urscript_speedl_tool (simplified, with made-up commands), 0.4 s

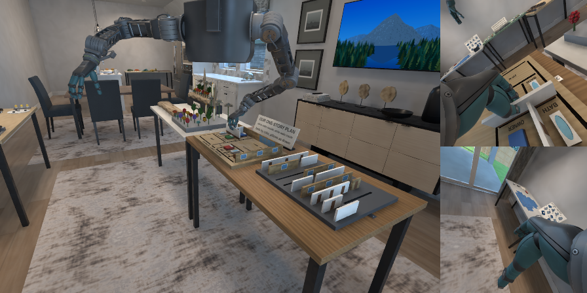R -561 160 988, 0 100 0, -27 0 -96, 96, tips 15 -12 123, 21 106 124, 4 106 125, -13 107 122. L 98 465 1523, -5 100 1, 87 4 48, 3, tips 15 -35 125, 25 -53 126, 6 -54 125, -11 -44 55. Base. Camera 1366, 1 37 93, 100 -2 0

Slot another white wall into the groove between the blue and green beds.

right: speedl(in_tool([0.000, 0.000, 0.000, 0.00, 0.00, 0.00]), a=5)
right: rq_move(0)
right: set_thumb([0.000, 0.000, 0.000])
right: set_index([0.000, 0.000, 0.000])
right: set_middle([0.000, 0.000, 0.000])
right: set_ring([0.000, 0.000, 0.000])
left: speedl(in_tool([-0.005, 0.002, 0.021, -0.01, -0.01, 0.00]), a=5)
left: rq_move(255)
left: set_thumb([0.000, 0.000, 0.000])
left: set_index([0.000, 0.000, 0.000])
left: set_middle([0.000, 0.000, 0.000])
left: set_ring([0.000, 0.000, 0.000])
set_base([0.000, 0.000, 0.000])
